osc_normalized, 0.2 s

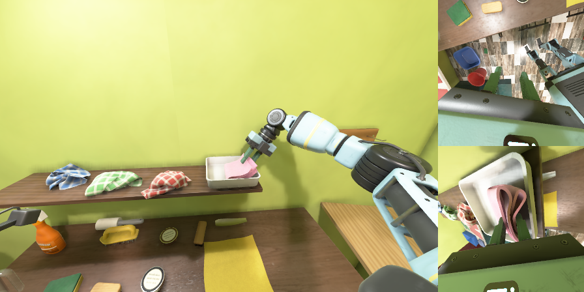R 561 -343 354, 16 51 -84, -26 -80 -54, 22. L 316 238 317, -1 0 -100, -70 -71 0, 41. Base. Head -22 22. Camera 103 -35 646, 86 -35 -38, -37 -93 0

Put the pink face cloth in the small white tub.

[-0.019, -0.043, 0.083, -0.020, 0.009, 0.000, 0.60, 0.000, 0.000, 0.000, 0.000, 0.000, 0.000, 0.26, 0.000, 0.000, 0.000, 0.000, 0.000]
